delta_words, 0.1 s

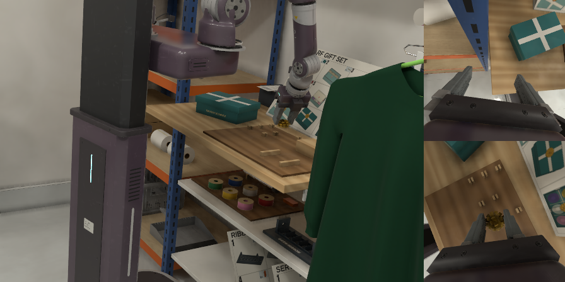R 276 487 1830, -13 88 46, 96 -1 29, 40. L -126 408 2191, 48 86 18, 35 0 -94, 94. Base. Camera 568, 3 30 95, 99 -10 0

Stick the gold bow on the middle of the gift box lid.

R left 17 up 30 away 30 ccw 2 tipleft 1 close 4 L right 0 B500500500
